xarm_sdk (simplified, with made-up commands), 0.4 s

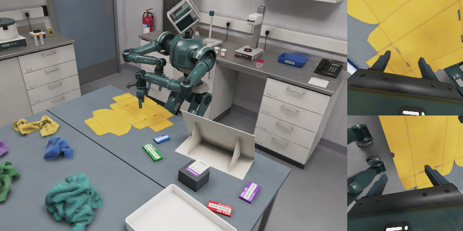R 299 -33 117, 28 -1 -96, 96 0 28, 100. L 492 83 113, 0 0 -100, -70 -71 0, 75. Base. Camera 1400 1439 1028, -56 -64 -53, -76 64 4
right.set_servo_cartesian([298.6, -33.5, 117.2, 164.0, 0.9, 90.0])
right.set_gripper_position(773)
left.set_servo_cartesian([492.4, 83.4, 112.6, -180.0, -0.2, -44.5])
left.set_gripper_position(580)
base.move(0.0, 0.0, 0.0)

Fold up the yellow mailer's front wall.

right.set_servo_cartesian([314.5, -26.8, 91.4, 164.0, 0.9, 90.0])
left.set_servo_cartesian([492.9, 80.9, 78.7, -180.0, -0.2, -44.5])
base.move(0.1, -0.2, 0.0)
